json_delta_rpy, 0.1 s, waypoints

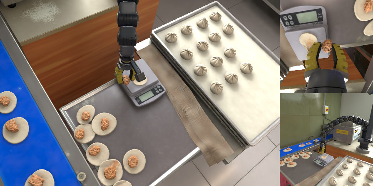R 300 502 73, 4 17 -98, 97 -26 -1, 27. Camera 577 818 761, -36 -31 -88, -81 57 13

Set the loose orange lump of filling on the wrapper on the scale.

{"arm": {"position": {"x": -42.6, "y": 5.1, "z": -0.4}, "rotation": {"roll": 0.1, "pitch": -0.1, "yaw": 3.0}, "grip": 0.29}}
